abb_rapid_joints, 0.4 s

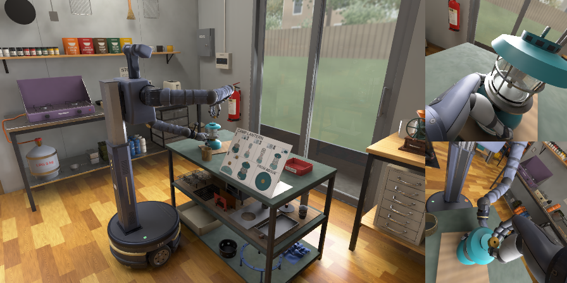R joints 86 28 -86 59 123 -94 -96, 572 -152 1005, 0 0 -100, -61 79 0, 20, tips 15 27 125, 21 64 126, 4 61 126, -13 57 122, -28 58 109. L joints 29 5 -69 76 -30 -50 140, 563 -125 787, 43 -70 -57, -85 -53 0, 96, tips 16 19 119, 21 -111 121, 4 -114 123, -13 -112 119, -28 -102 103. Torso joints 719. Base. Camera -606 -1650 1503, 57 74 -35, 79 -61 -1
T_ROB_R: MoveAbsJ [86.3,28.4,-86.2,58.6,123.0,-94.4,-96.1], vmax, fine, tool0;
T_ROB_R: g_MoveTo 20.2;
T_ROB_R: Set_thumb [14.8,27.4,124.6];
T_ROB_R: Set_index [20.6,63.8,126.0];
T_ROB_R: Set_middle [3.9,61.4,125.8];
T_ROB_R: Set_ring [-12.7,56.8,121.9];
T_ROB_R: Set_little [-27.8,57.9,109.1];
T_ROB_L: MoveAbsJ [29.1,4.5,-69.0,76.4,-30.0,-49.6,140.4], vmax, fine, tool0;
T_ROB_L: g_MoveTo 96.0;
T_ROB_L: Set_thumb [16.1,19.4,119.2];
T_ROB_L: Set_index [21.3,-111.3,121.2];
T_ROB_L: Set_middle [3.5,-113.6,122.6];
T_ROB_L: Set_ring [-12.6,-111.5,119.1];
T_ROB_L: Set_little [-28.0,-102.4,103.3];
Set_torso [718.7];
Set_base [0.0,0.0,0.0];

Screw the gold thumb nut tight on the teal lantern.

T_ROB_R: MoveAbsJ [85.7,21.5,-87.6,52.6,121.2,-101.3,-108.0], vmax, fine, tool0;
T_ROB_R: g_MoveTo 5.1;
T_ROB_R: Set_thumb [15.7,39.9,121.6];
T_ROB_R: Set_index [20.1,55.6,123.8];
T_ROB_R: Set_middle [4.2,57.2,124.2];
T_ROB_R: Set_ring [-12.7,56.7,122.0];
T_ROB_L: MoveAbsJ [29.1,4.1,-69.1,75.8,-30.2,-49.6,140.7], vmax, fine, tool0;
T_ROB_L: Set_thumb [13.1,13.4,120.2];
T_ROB_L: Set_index [20.4,-104.6,123.5];
T_ROB_L: Set_middle [3.7,-105.9,124.3];
T_ROB_L: Set_ring [-12.2,-108.3,120.1];
T_ROB_L: Set_little [-28.0,-102.8,103.3];
